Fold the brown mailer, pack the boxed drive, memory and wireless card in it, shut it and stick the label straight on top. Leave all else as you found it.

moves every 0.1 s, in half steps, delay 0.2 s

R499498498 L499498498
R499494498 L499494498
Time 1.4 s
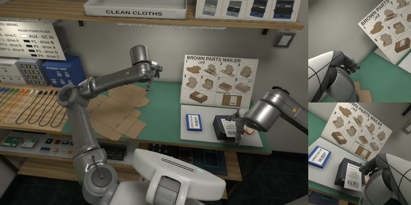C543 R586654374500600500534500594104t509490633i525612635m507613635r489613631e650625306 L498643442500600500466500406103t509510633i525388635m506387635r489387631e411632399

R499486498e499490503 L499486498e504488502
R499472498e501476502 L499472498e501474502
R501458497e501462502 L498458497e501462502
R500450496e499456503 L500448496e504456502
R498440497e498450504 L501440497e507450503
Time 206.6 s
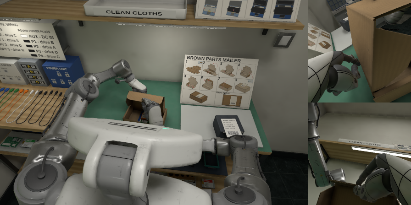C543 R485658418457526586509406533000t518548633i518568635m507548568r489547560e590661353 L476689452493598484403497523000t527415602i531381631m505457571r490459563e426618392

R499482498466508502500t497481501i499514500m500498508r500497508
R499480498464510503500t497483500i498516499m499499507r501498507
R498480501463510502500t498489500i498512499m499500506r500500505e481488519
R498482501463510502500i499507499r500500503e479480523
R500482500465510501500m500501503r500500502e477478524
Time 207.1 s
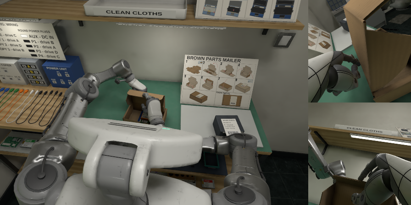C543 R485655418460549578515420558024t515527634i516587635m507546577r489543568e587659356 L476689452493598484403497523000t527415602i531382631m505457571r490459563e425618392

R500482500463510502500i500498500e474478523
R499480503463508502500i500496501r500500501e477476524
R500480504463506502500i500495501e479472523
R501478506465506501500i500495501e482468523
R501478509464504499500i500495501e482466523
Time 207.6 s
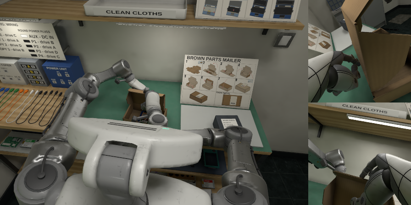C543 R485651419464571561521443579029t514523634i516590635m507547580r489543571e582653361 L476689452493598484403497523000t527415602i531382631m505457571r490459563e425618392

R501478509462504500500i500495500e482464523
R504478510462504500500e483464522
R504478510463504502500i501497500e484464519
R502478511463502502500
R503478512462502500500i501500500
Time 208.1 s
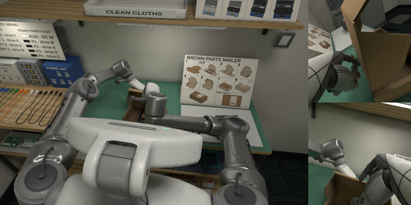C543 R486647421465587536524472593026t514523634i516584635m507547580r489543571e578644367 L476689452493598484403497523000t527415602i531382631m505457571r490459563e425618392

R505476523462502500500i500501500
R508466542463502502500
R513466563466502502500
R518482574475500501500i500499500
R519498568487500501500i500498500
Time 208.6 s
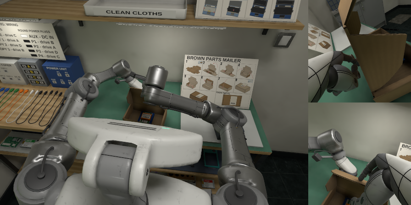C543 R487641427464593506526504596026t514523634i516584635m507547580r489543571e572633372 L476689452493598484403497523000t527415602i531382631m505457571r490459563e425618392

R514502541496500500500i500497500
Ri500497500
Ri500497500
Ri500497500
R500506496
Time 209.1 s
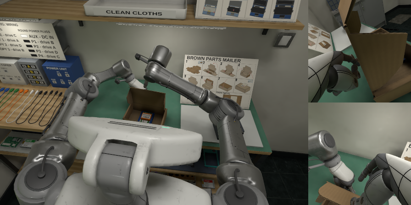C543 R490640438463593495526515596025t514523634i517581636m507547580r489543571e570630373 L476689452493598484403497523000t527415602i531382631m505457571r490459563e425618392

R497526488
R493540474
R488538458e509526492
R486530447e509524492
R487530445t500499501e505532490
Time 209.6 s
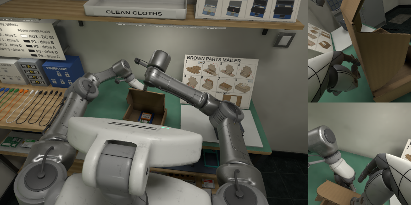C543 R488646435464593496526514596023t514523634i517579636m507547580r489543571e571635372 L476689452493598484403497523000t527415602i531382631m505457571r490459563e425618392

R489534448e503536489
R489538452503500498500
R491536459510500496500t500497501
R492526468522500493500
R493520474532498492500t500497500
